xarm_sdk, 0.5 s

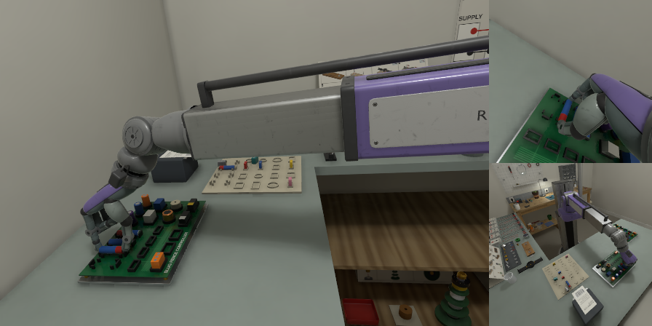R 827 100 41, -7 16 -98, 98 21 -4, 23, tips 15 16 122, 15 75 123, 7 33 70, -8 28 64, -17 31 56. Base. Camera 380 432 376, 37 -85 -38, -93 -36 -10
arm.set_servo_cartesian([827.0, 100.4, 40.6, -177.7, -9.7, 101.7])
arm.set_gripper_position(207)
arm.move_thumb(15.1, 16.0, 122.2)
arm.move_index(15.0, 74.5, 123.1)
arm.move_middle(7.0, 32.8, 70.1)
arm.move_ring(-8.0, 28.2, 64.3)
arm.move_little(-16.6, 30.6, 55.9)
base.move(0.0, 0.0, 0.0)

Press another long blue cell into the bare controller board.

arm.set_servo_cartesian([824.8, 100.0, 39.5, -177.7, -9.7, 101.7])
arm.set_gripper_position(221)
arm.move_thumb(14.7, 15.5, 122.2)
arm.move_index(15.5, 75.2, 123.0)
arm.move_middle(6.9, 32.7, 70.6)
arm.move_ring(-8.9, 28.2, 64.3)
arm.move_little(-17.6, 30.6, 55.9)
base.move(-0.1, 0.0, 0.0)
